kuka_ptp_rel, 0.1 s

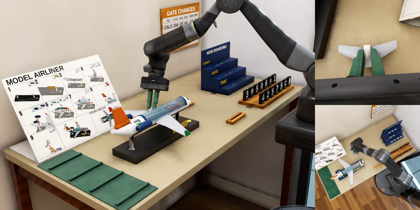R joints -27 57 57 30 64 85, 614 333 49, -15 43 -89, 94 33 0, 12. Torso joints 422. Base. Camera -342 1382 596, 62 -70 -36, -76 -65 -4

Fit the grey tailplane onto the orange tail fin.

PTP_REL {A1 -0.69, A2 -1.47, A3 -0.25, A4 -0.39, A5 0.93, A6 2.02}
GRIP(0.2)
